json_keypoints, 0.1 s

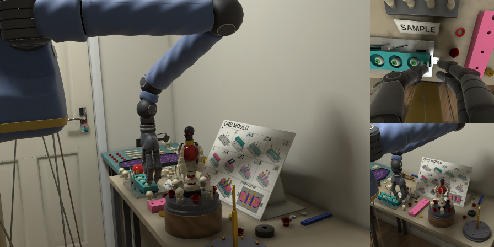R 467 -26 80, -1 0 -100, 1 -100 0, 19, tips 0 -21 176, 15 21 178, -15 20 178. Base. Camera 50 -1443 505, 37 92 -15, 92 -38 -5
{"arm": {"points": [468.1, -26.6, 199.9, 466.9, -6.6, 80.0, 467.4, -45.9, 79.8], "thumb": [0.0, -21.5, 176.3], "index": [15.2, 20.5, 177.8], "middle": [-15.2, 20.3, 178.0]}, "base": [0.0, 0.0, 0.000]}

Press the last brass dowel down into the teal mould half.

{"arm": {"points": [467.5, -25.2, 195.9, 466.3, -5.0, 76.0, 466.7, -44.7, 75.9], "thumb": [0.0, -21.2, 176.5], "index": [15.2, 20.4, 177.9], "middle": [-15.2, 20.6, 178.2]}}
